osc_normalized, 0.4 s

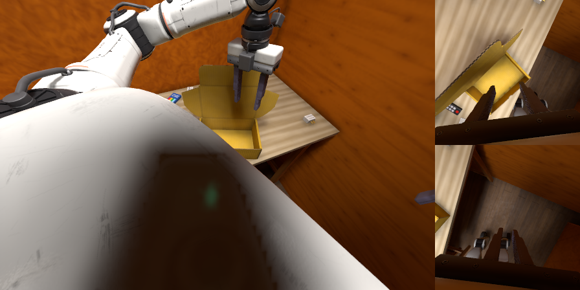R 461 -157 1073, 0 0 -100, -9 -100 0, 24. L 445 294 1039, 4 -4 -100, 23 -97 5, 63. Base. Head 50 55. Camera 116 55 1352, 37 44 -82, 77 -64 0

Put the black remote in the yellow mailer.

[0.000, 0.000, 0.000, 0.000, 0.000, 0.000, 0.62, -0.407, 0.389, -0.073, -0.113, -0.033, 0.194, 0.02, 0.000, 0.000, 0.000, 0.000, 0.000]
